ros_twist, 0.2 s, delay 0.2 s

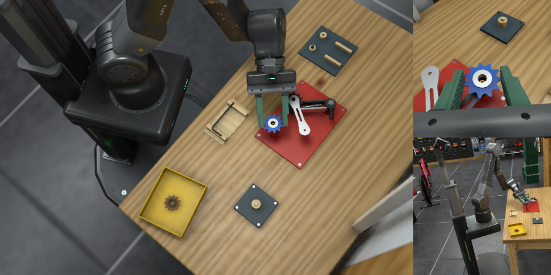R 442 -48 96, 26 -77 -58, -95 -32 0, 45. Camera 494 -456 1109, -18 31 -94, 96 28 -9

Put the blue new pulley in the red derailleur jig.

twist: {linear: {x: -0.001, y: 0.003, z: -0.023}, angular: {x: 0.00, y: 0.00, z: 0.00}}
gripper: {position: 0.039}
